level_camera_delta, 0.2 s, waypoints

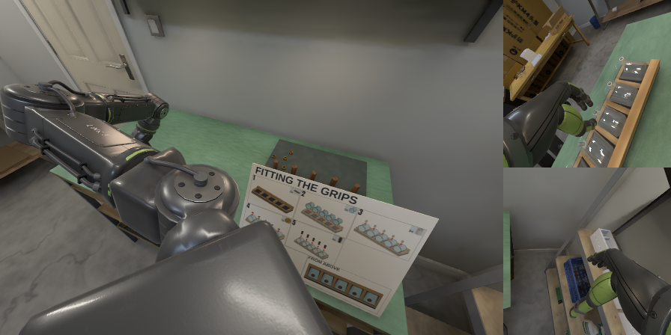R 521 110 -58, 0 100 0, 91 0 41, 96, tips 15 -12 123, 21 106 124, 4 106 125, -13 107 122, -28 104 102. L -408 480 498, -3 100 -2, 85 3 52, 25, tips 15 -27 125, 24 -66 126, 6 -66 125, -10 -41 66, -21 -40 59. Base. Head 66 46. Camera 615, 0 72 69, 100 0 0

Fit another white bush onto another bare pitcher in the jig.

R500500500 L521487508504516489500t500500500i500500500m500500500l500500500 B500500500 E499500
